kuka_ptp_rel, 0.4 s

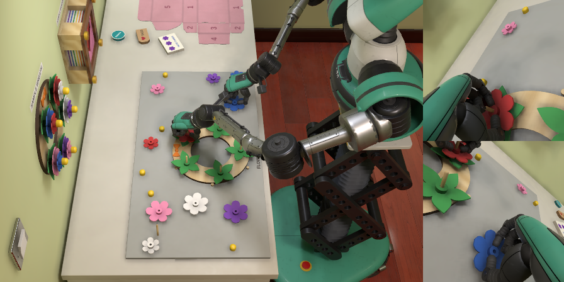R joints 39 66 -77 126 12 -65 84, 383 -207 11, 1 0 -100, 99 -11 1, 7, tips 18 30 107, 18 62 108, 6 44 74, -10 40 66, -21 39 60. L joints 75 18 -100 75 52 -39 41, 551 -43 31, 1 -2 -100, -83 56 -2, 7, tips 17 -29 106, 19 -60 108, 6 -43 70, -9 -41 63, -21 -40 57. Torso joints 328. Base. Camera 521 1194 1491, -3 -64 -77, -100 1 2

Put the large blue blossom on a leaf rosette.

R: PTP_REL {A1 -0.19, A2 -0.09, A3 -0.12, A4 -0.16, A5 -0.34, A6 0.12, A7 0.18}
R: GRIP(7.0)
R: SET_thumb({thumb_x -0.2, thumb_y -1.5, thumb_z -0.9})
R: SET_index({index_x 0.0, index_y 0.4, index_z -0.8})
R: SET_middle({middle_x 0.0, middle_y -0.1, middle_z -1.7})
R: SET_ring({ring_x 0.1, ring_y 0.6, ring_z -1.1})
R: SET_little({little_x 0.1, little_y -0.1, little_z -1.3})
L: PTP_REL {A1 4.44, A2 2.38, A3 0.60, A4 4.77, A5 3.76, A6 -3.76, A7 -0.74}
L: GRIP(16.4)
L: SET_thumb({thumb_x -0.1, thumb_y 3.0, thumb_z -0.1})
L: SET_index({index_x -1.0, index_y -7.2, index_z 0.0})
L: SET_middle({middle_x 0.0, middle_y 0.1, middle_z 2.1})
L: SET_ring({ring_x 0.1, ring_y -0.2, ring_z 1.4})
L: SET_little({little_x -0.3, little_y 0.0, little_z 1.4})
